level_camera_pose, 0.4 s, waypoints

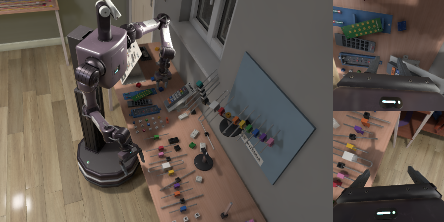R -56 1340 823, 34 88 -34, -71 0 -71, 110. L 83 1316 1464, -2 100 -1, 92 2 38, 50. Base. Camera 1448, 6 73 68, 100 -9 0
R486835456534588466429500429110 L521829616498600499592502538050 B500500500

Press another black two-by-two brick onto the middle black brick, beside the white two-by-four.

R486835455534588466429500429110 L531829580501600495592501540050
